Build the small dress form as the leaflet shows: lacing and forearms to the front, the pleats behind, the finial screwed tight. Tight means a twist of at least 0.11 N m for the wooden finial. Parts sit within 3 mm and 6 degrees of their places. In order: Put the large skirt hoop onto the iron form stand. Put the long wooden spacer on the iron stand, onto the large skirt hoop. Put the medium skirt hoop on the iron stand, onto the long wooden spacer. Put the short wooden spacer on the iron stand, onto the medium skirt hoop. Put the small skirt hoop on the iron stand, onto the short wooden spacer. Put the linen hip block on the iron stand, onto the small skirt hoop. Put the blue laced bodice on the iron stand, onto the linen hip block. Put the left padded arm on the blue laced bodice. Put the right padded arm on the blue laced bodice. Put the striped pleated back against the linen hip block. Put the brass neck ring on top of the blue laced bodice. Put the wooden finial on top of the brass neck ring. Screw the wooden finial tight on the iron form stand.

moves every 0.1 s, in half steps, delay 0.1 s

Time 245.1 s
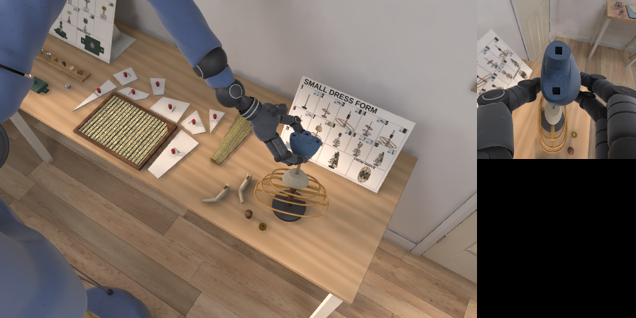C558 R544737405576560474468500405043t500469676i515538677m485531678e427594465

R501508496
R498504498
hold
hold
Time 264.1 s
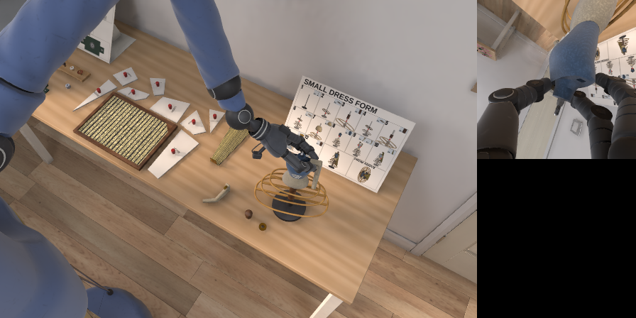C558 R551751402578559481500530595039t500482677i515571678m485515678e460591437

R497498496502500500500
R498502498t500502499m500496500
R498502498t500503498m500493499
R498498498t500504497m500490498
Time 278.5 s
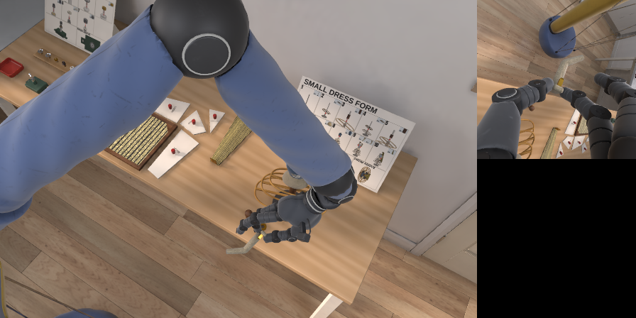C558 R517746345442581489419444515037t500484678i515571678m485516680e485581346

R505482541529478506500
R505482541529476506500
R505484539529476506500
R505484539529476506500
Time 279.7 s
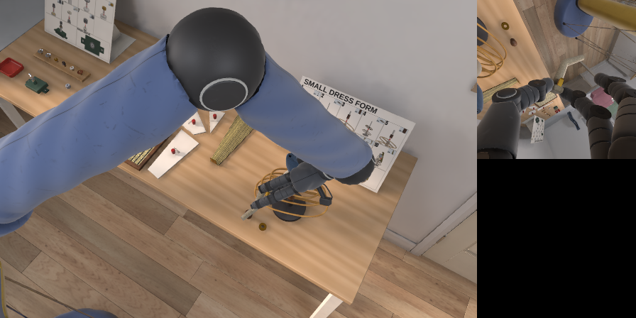C558 R522737373436576507437452439037t500484678i515571678m485516680e489585336

R507488541532478502500
R507490541532478502500
R507492541532480502500
R509494541532480502500
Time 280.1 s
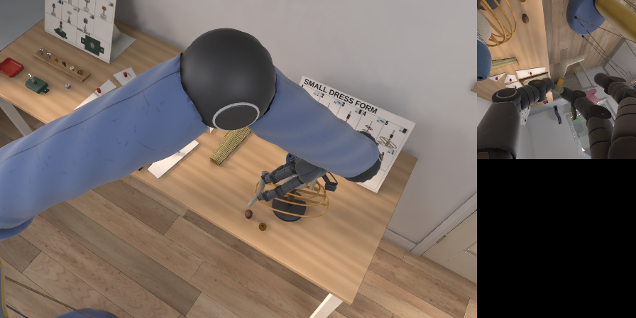C558 R524735382433573513449468420037t500484678i515571678m485516680e493590332

R511494542532478502500
R509496541530478500500
R508500543530478500500
R510500544532478500500
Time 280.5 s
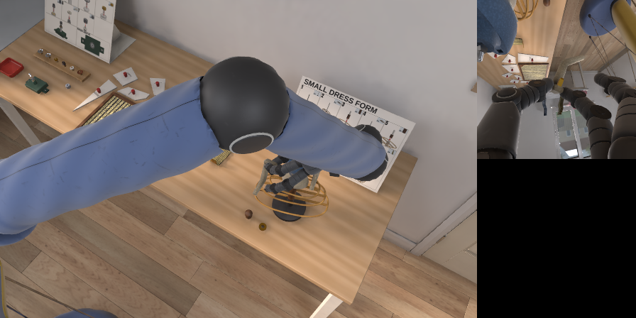C558 R526735391430569518463486408037t500484678i515571678m485516680e497597329

R510502544532478500500
R511504542532480500500
R511506542530480500500
R511508542530480500500
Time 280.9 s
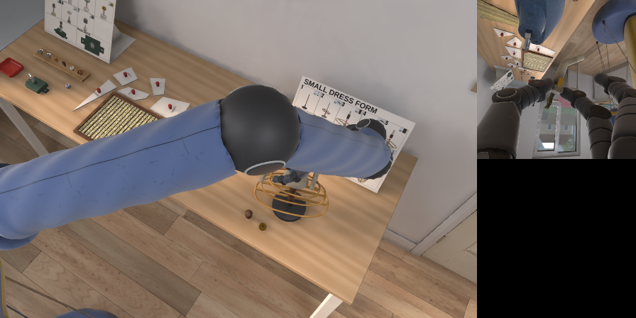C558 R529736400427565522478508403037t500484678i515571678m485516680e502608327

R509508538526480499500
R508508533524484499500
R505504525518488498500
R502504516514490500500
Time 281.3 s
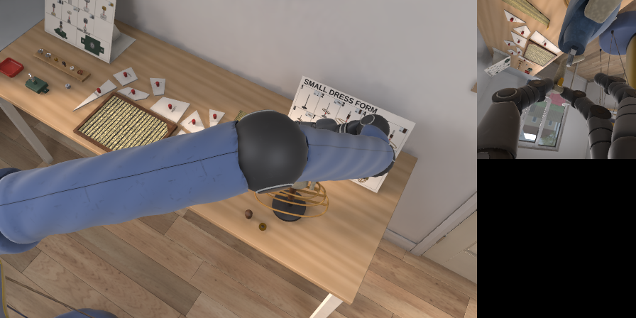C558 R532738408424561523491526404037t500484678i515571678m485516680e507621327

R501500508
hold
R496496498
hold
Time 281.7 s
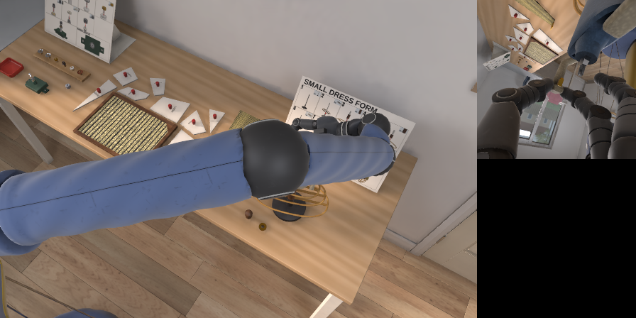C558 R533738410423560523495530405037t500484678i515571678m485516680e508626326

R498498498
R507504495
R517508492500498500500
R523510491502496500500
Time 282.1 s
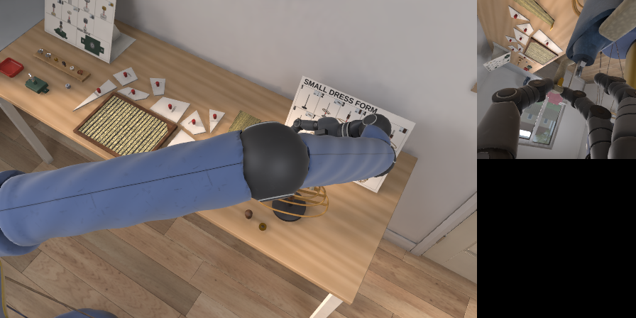C558 R534739409424560523495530405037t500484678i515571678m485516680e508627326

R523512493502496498500
R517512492500496498500
R511512493
R504510497
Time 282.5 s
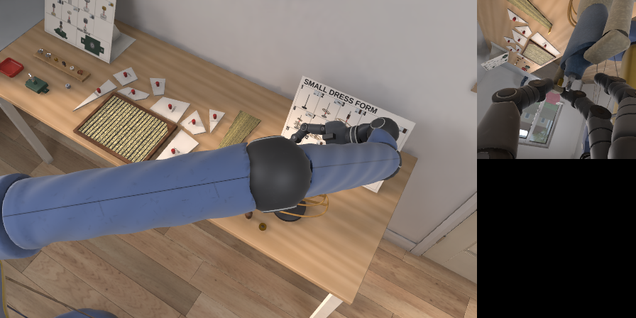C558 R539742408423560521498531405037t500484678i515571678m485516680e510634325

R500508498
R496504498
hold
hold
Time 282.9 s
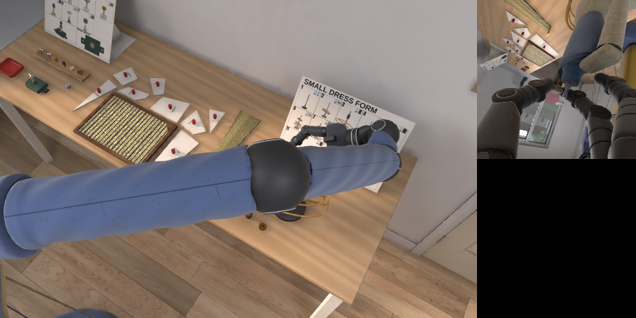C558 R540744408423560521498531405037t500484678i515571678m485516680e510636325

hold
hold
hold
R497496496
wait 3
R496500498
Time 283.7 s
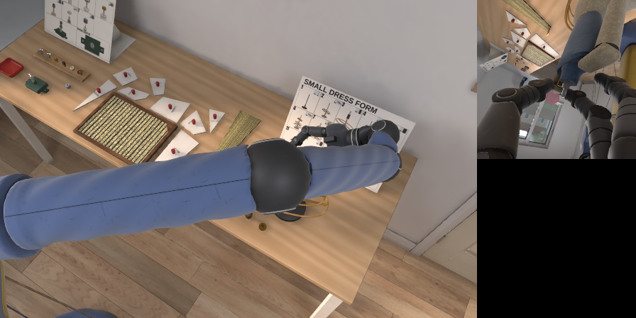C558 R540744408423560521498531405037t500484678i515571678m485516680e510636325

R496502498
R496506498
R496506499
R494506499
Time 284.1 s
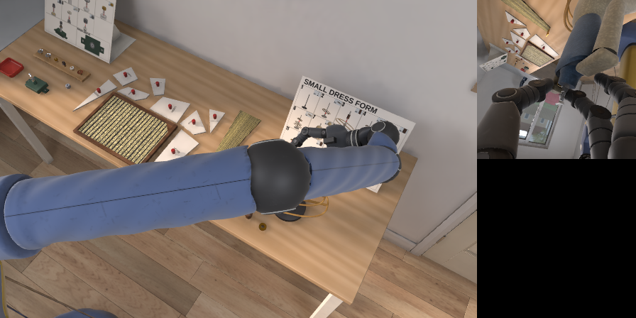C558 R540746407423560521498530405037t500484678i515571678m485516680e510637325

R494506499
R496506498
R496506498
R497506496
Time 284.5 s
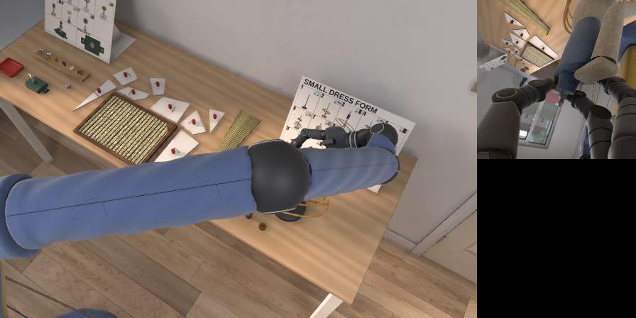C558 R540748408423560521498531405037t500484678i515571678m485516680e510638326

R495508495
R495506495
R496506498
R496502498
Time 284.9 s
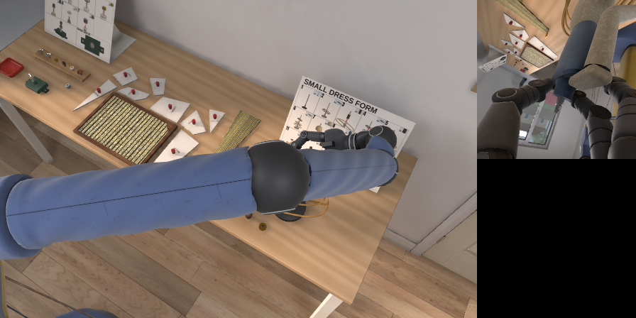C558 R540750407423560521498531405037t500484678i515571678m485516680e510639326

R494494499
R496494498t500500498m500493497
Rt500500497m500490495
Rt500500496m500488494
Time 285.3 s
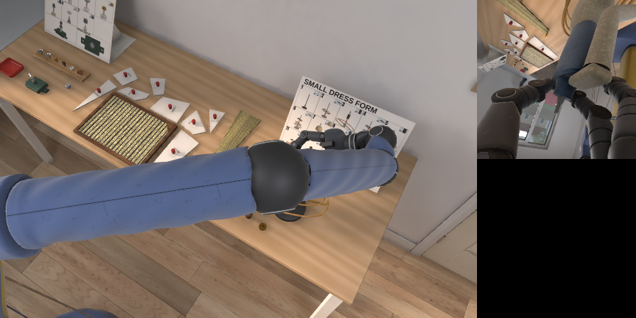C558 R540750407423560521498531405039t500483677i515571678m485516680e510639326

Rt500503496m500487494
Rt500507496m500486493
Rt500511498m500485494
hold
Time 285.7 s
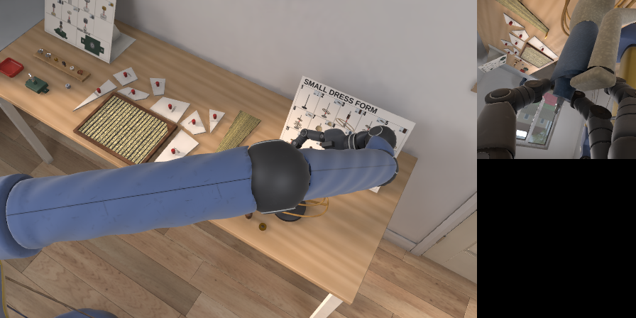C558 R540750407423560521498530405039t500480675i515571678m485514678e510639326

Rt500487500m500511500
Rt500489497m500509498
Rt500491495m500509498
R496496498t500488499m500511499
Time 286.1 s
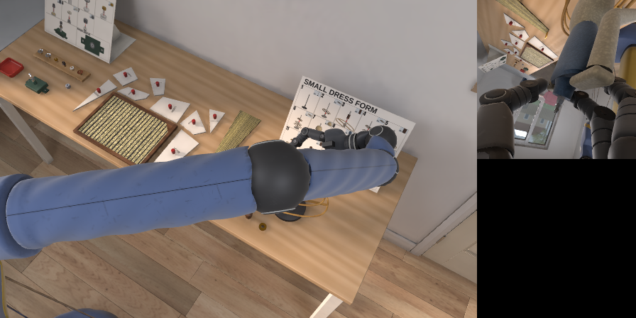C558 R540750407423560521498531405051t500472674i515571678m485520677e510639326

Rt500492502m500514501
Rt500494504m500515502
hold
hold
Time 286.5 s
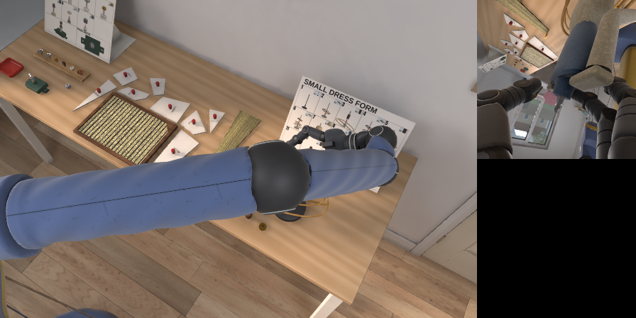C558 R540750407423560521498531405067t500464676i515571678m485535678e510639326

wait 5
R494496499
hold
hold
R496494498
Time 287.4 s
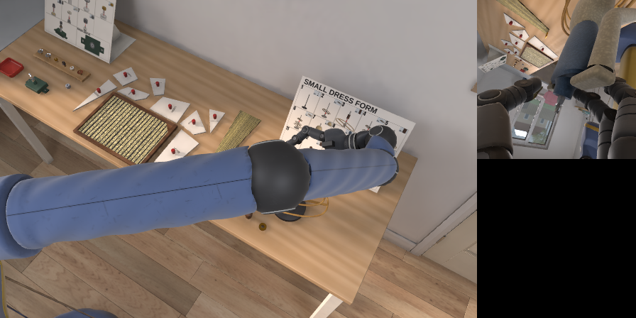C558 R540750407423560521498530405068t500464676i515571678m485538678e510639326

R496476498
R496456498
R494440497498504498500
R494432497495510495500e497466492
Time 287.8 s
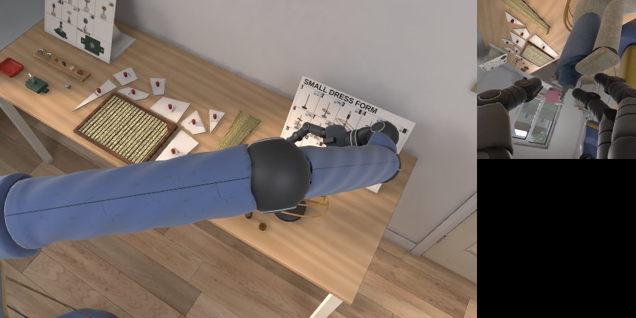C558 R540744407423560521498530405068t500464676i515571678m485538678e510636325

R492446497493516495500
R490474499493518495500
R490494501493518495500
R492498501491518495500e489468507
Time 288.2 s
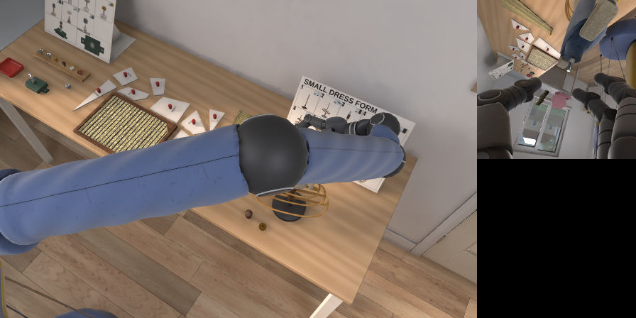C558 R539736408428565526488525404068t500464676i515571678m485538678e507623326

R485500504491522493500e485454506
R479502503489526491500e483446504
R475506505487530488500e478442511
R469512508487532488500
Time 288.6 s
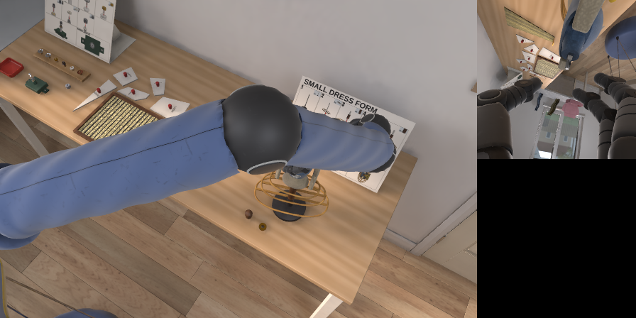C558 R536737409436570532474519405068t500464676i515571678m485538678e503609328

R462520513485534488500
R456524516485536488500
R451528520485536488500
R445532521485536488500
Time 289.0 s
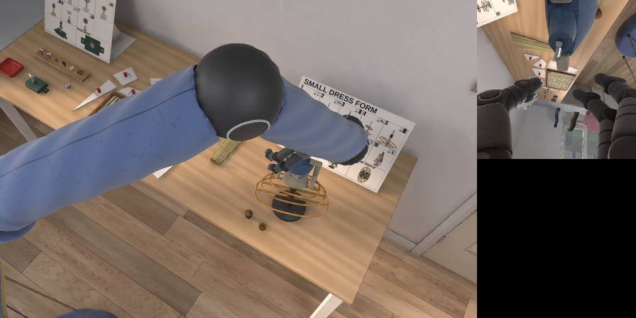C558 R529743412450578539452513413068t500464676i515571678m485539678e496595332

R441536523485536488500
R436538524487536488500
R430544525487536488500
R426550527487536490500
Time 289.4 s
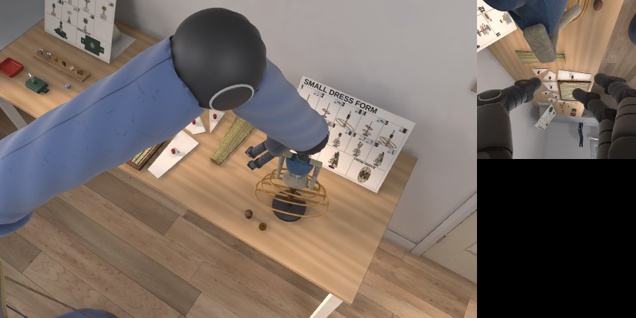C558 R517751418467585542432509427068t500464676i515571678m485539678e490587337

R426552529485536490500
R424556528485536490500
R419560530487536492500
R417564532487536492500
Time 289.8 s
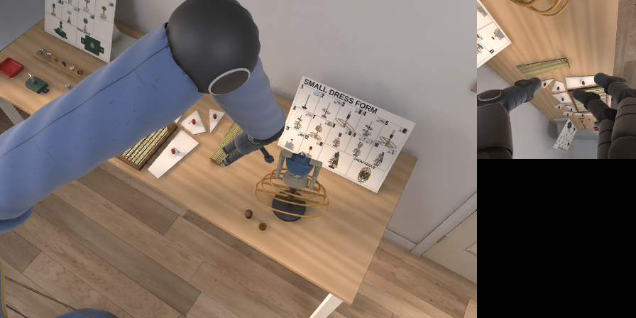C558 R502764425483590539416507447068t500464676i515571678m485539678e488586343

R417570532487538492500
R419572532489538494500
R423576532490538497500
R429578531490538497500e530604546
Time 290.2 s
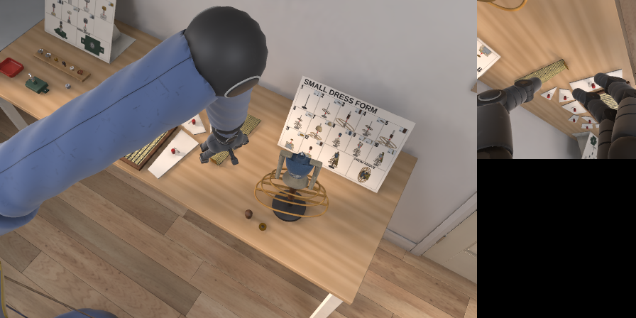C558 R486779432496594534405507471068t500464676i515571678m485539678e492597351

R436582528493538495500e531618544
R446584529495538495500
R458582527499538496500
R473574523501534494500
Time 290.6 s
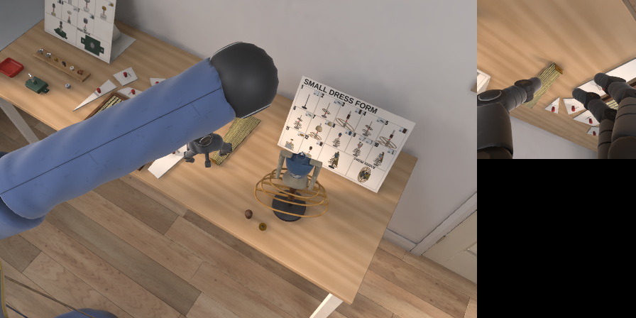C558 R474797439507595529400508498068t500464676i515571678m485539678e498620360

R484562518501528494500
R492548513503520494500
R499530508502514496500
R500512502
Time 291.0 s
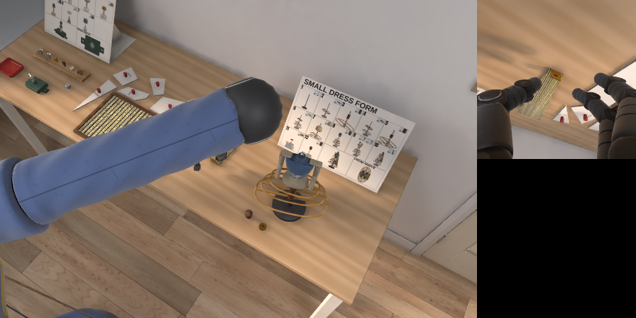C558 R472810443516595528402511516068t500464676i515571678m485539678e502642362

hold
hold
hold
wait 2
R502498498
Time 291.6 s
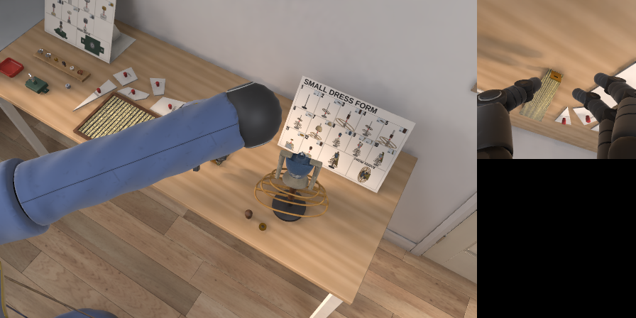C558 R472811443516595528402512518068t500464676i515571678m485539678e502645362

hold
hold
hold
Ri500484501
Ri500479501
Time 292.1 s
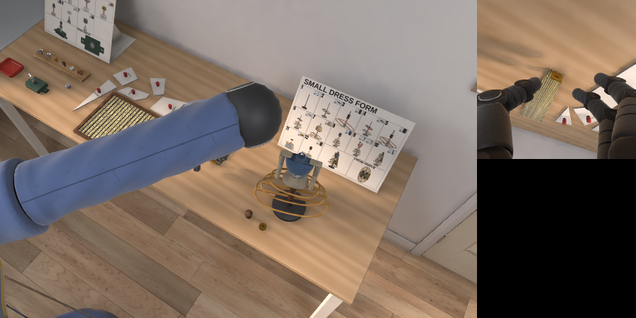C558 R472811443516595528402512518068t500464676i515571678m485539678e502645362

Ri500480501
Ri500487499
hold
hold
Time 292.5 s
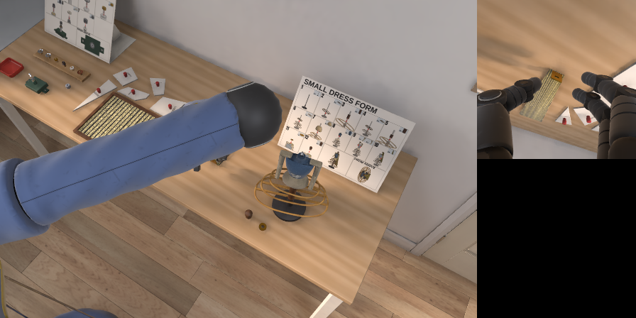C558 R472811443516595528402512518057t500464676i515548678m485539678e502645362

Ri500499500
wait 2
R502508500
R505522505500502498500
R507532507
R507534509
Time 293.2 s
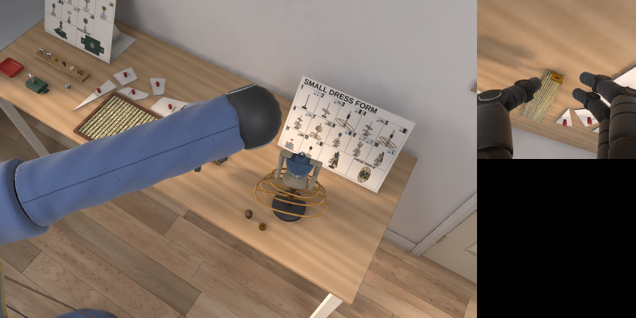C558 R473813444517595528402512518056t500464676i515547678m485539678e503648362

R505532509
R503528506
R503522504
R502518502
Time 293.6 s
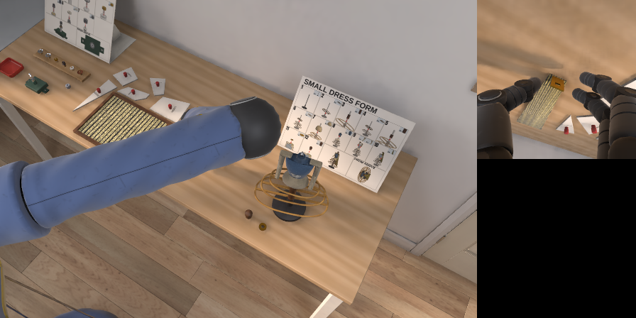C558 R474821446517595527403512519056t500464676i515547678m485539678e503656362

R502512502
R502508502
hold
R498500498
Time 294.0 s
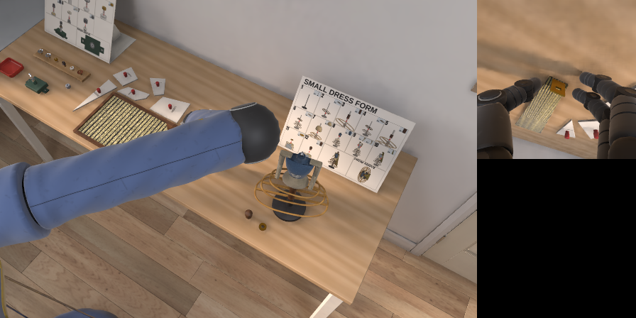C558 R475824447517595528403512519056t500464676i515547678m485539678e503660362

hold
hold
Rt500511500m500490500
Rt500516501m500489502
Rt500516500m500489501
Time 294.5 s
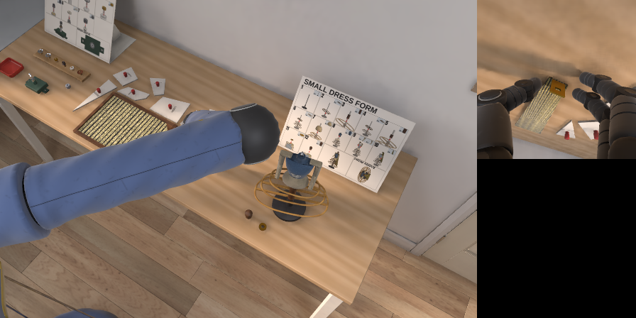C558 R475824447517595528403512519054t500466677i515546678m485537678e503660362

Ri500500501m500488500
Ri500501501m500486498
Rm500488499
Rt500503500i500501501m500486498
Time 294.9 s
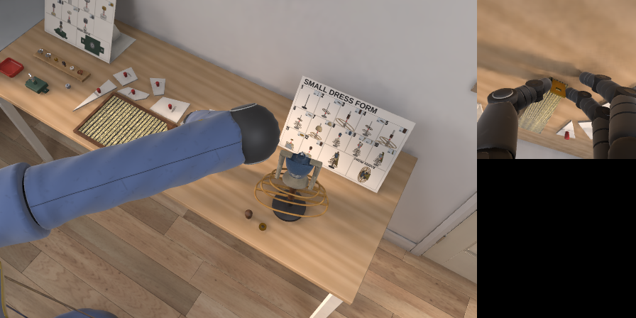C558 R475824447517595528403512519032t500480677i515546678m485524679e503660362

Rt500505499m500486498
Rt500508498i500502500m500486496
Rt500511496
Rt500514495i500503499m500487496
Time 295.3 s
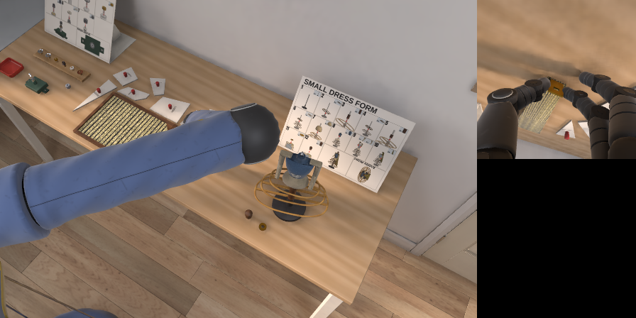C558 R475824447517595528402512519032t500479678i515546678m485520680e503660362

Rt500517493
R498496498
R500486500t500503499i500499500
R500472502
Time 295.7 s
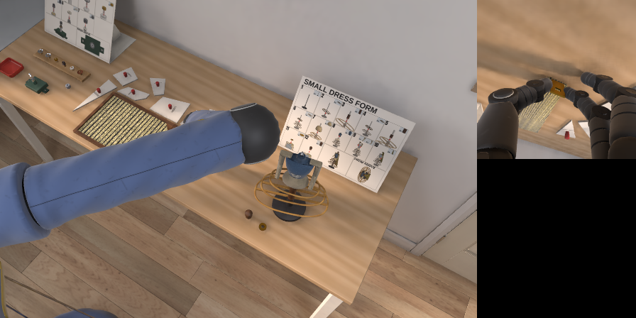C558 R475824447517595528403512519031t500482676i515549678m485522681e503660362

R503452506
R505438509t500505499
R507430511t500509497
R508426515t500512496
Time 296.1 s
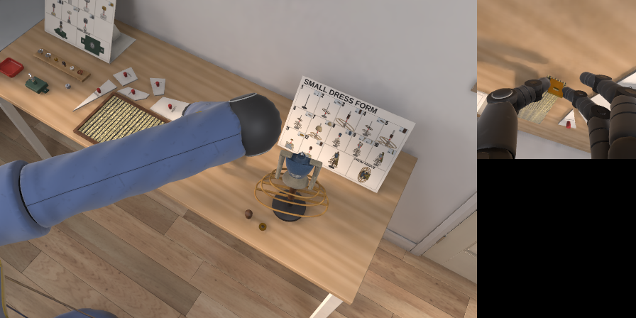C558 R476815449517594528403513519033t500478678i515547678m485519681e503653362

R510426519498500502500
R513426524496500503500
R516428528494500503500
R518430529489500505500
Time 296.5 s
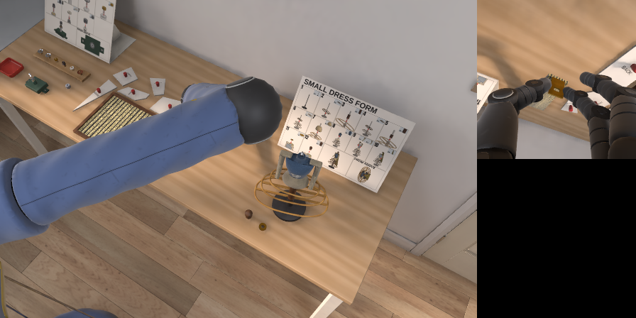C558 R479800453516595526402511518031t500480677i515547678m485520681e502641362

R518430531487500508500
R518430531485500510500
R518432533481500510500
R518432533481500510500
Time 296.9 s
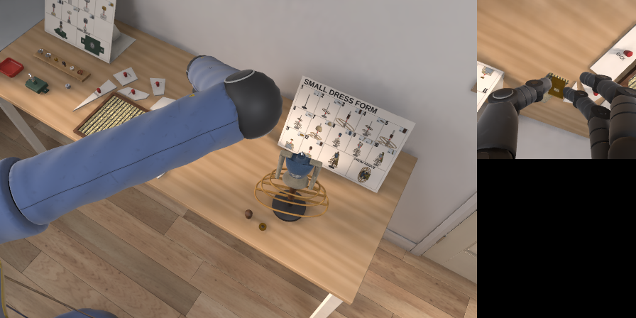C558 R483786460510598517402507517031t500480677i515547678m485521681e502636361

R518436531481500510500
R516440528483502510500
R513452522485502508500
R510462513487500504500
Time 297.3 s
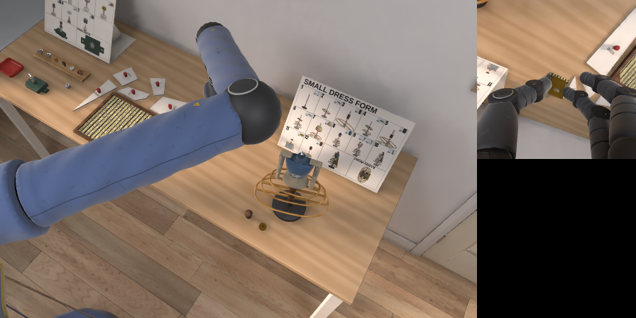C558 R486774466502600505401501517031t500480677i515547678m485521681e502644363

R503480504492500503500
R500492498
hold
hold
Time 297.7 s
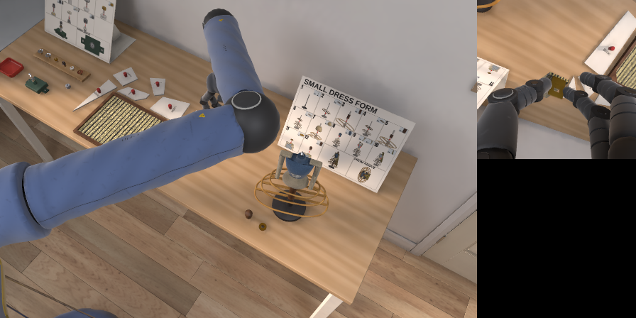C558 R487771467500600500401500517031t500480677i515547678m485521681e502654364

hold
hold
R499494496502508498500
R499490494504518499500
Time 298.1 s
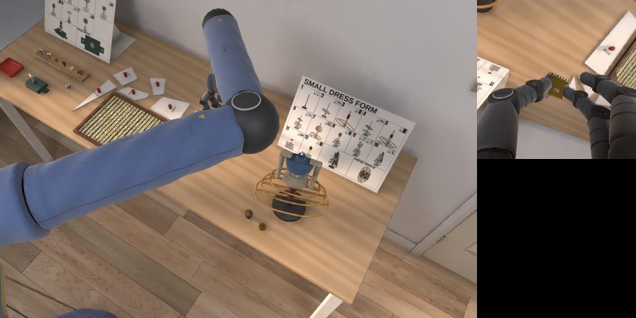C558 R487770468500600500402500518031t500480677i515547678m485521681e502654364

R499486494506526501500
R499486494506532501500
R499484494506538501500
R499486494508538501500
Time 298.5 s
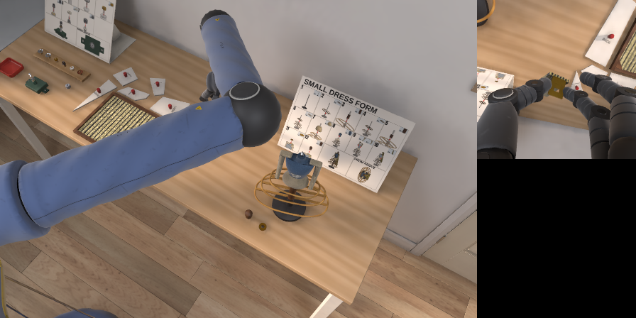C558 R487769467501600503407500537031t500480677i515547678m485521681e502646363

R501486494508538503500
R499486492508538503500
R501484492508538503500
R501484492508538503500
